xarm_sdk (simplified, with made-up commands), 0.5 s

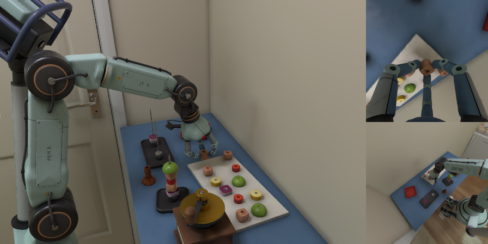R 456 -16 67, 30 3 -95, 95 9 30, 28, tips 0 -23 146, 19 10 146, -19 11 147. Base. Camera -15 -738 605, 43 79 -44, 86 -51 -5
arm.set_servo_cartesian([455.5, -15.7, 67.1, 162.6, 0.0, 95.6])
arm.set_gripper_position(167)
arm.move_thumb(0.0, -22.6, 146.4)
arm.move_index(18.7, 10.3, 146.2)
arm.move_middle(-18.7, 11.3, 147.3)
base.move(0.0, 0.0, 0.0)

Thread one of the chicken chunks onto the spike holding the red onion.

arm.set_servo_cartesian([424.6, 76.9, 146.3, 161.4, 0.1, 99.2])
arm.set_gripper_position(75)
arm.move_thumb(0.0, -17.6, 145.4)
arm.move_index(14.7, 8.3, 145.2)
arm.move_middle(-12.8, 5.2, 144.3)
